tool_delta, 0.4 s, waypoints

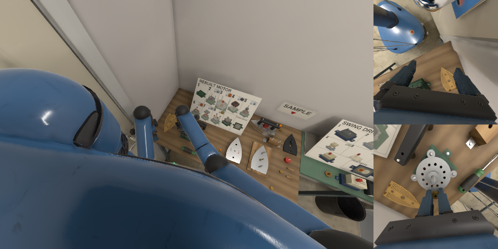R -23 798 368, 0 100 0, 43 0 -90, 17. L -208 746 327, 0 100 0, -47 0 88, 94. Base. Camera 903, 0 89 46, 100 0 0

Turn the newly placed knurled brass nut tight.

R500499500500500611493 L500500500 B500500500
